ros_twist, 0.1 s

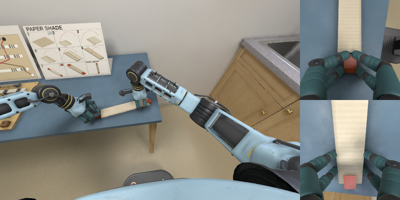R 494 -1 875, 0 2 -100, 98 18 0, 45, tips 19 -30 131, 19 31 131, -19 31 131, -19 -31 131. L 452 226 886, 8 -43 -90, -98 -18 0, 2, tips 19 11 128, 19 -7 127, -19 -18 130, -19 19 130. Base. Camera 126 -8 1406, 58 -8 -81, -13 -99 0

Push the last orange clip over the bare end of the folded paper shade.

right_twist: {linear: {x: 0.000, y: 0.000, z: 0.000}, angular: {x: 0.00, y: 0.00, z: 0.00}}
right_gripper: {position: 0.031}
right_thumb: {thumb_x: 0.000, thumb_y: 0.000, thumb_z: 0.000}
right_index: {index_x: 0.000, index_y: 0.000, index_z: 0.000}
right_middle: {middle_x: 0.000, middle_y: 0.000, middle_z: 0.000}
right_ring: {ring_x: 0.000, ring_y: 0.000, ring_z: 0.000}
left_twist: {linear: {x: 0.011, y: -0.026, z: 0.000}, angular: {x: 0.00, y: 0.00, z: 0.00}}
left_gripper: {position: 0.001}
left_thumb: {thumb_x: 0.000, thumb_y: 0.000, thumb_z: 0.000}
left_index: {index_x: 0.000, index_y: 0.000, index_z: 0.000}
left_middle: {middle_x: 0.000, middle_y: 0.000, middle_z: 0.000}
left_ring: {ring_x: 0.000, ring_y: 0.000, ring_z: 0.000}
cmd_vel: {linear: {x: 0.000, y: 0.000}, angular: {z: 0.00}}
